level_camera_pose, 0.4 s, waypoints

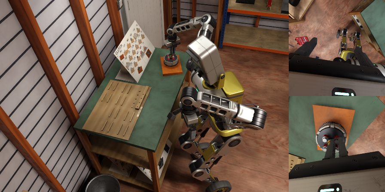R 78 1396 1659, 0 100 0, 92 0 39, 11. L 94 1060 737, 0 100 0, -24 0 97, 110. Base. Camera 1527, -7 75 66, 100 10 0
R520849665500600500592500539011 L523765434500600500476500597110 B500500500

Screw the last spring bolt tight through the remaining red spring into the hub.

R519849665500600500586500449007
